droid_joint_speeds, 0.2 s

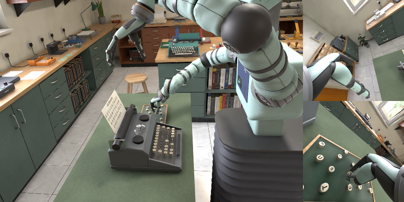R joints 34 63 -55 103 46 -77 106, 478 -339 33, 0 0 -100, 90 -43 0, 3, tips 13 28 104, 13 51 105, 6 37 57. L joints 138 72 -99 97 134 -115 115, 469 239 545, 0 0 -100, -87 -50 0, 81, tips 13 10 103, 18 -89 104, 3 -90 105. Torso joints 320. Base. Camera 306 888 746, 14 -88 -46, -99 -12 -7

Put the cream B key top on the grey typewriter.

[-0.04, 0.01, 0.11, 0.67, 0.16, -0.83, 0.61, 0.99, 0.000, 0.000, 0.000, 0.000, 0.000, 0.000, 0.000, 0.000, 0.000, 0.00, 0.01, 0.00, 0.00, 0.00, 0.00, 0.00, 0.00, 0.000, 0.000, 0.000, 0.000, 0.000, 0.000, 0.000, 0.000, 0.000, 0.000, 0.000, 0.000, 0.00]
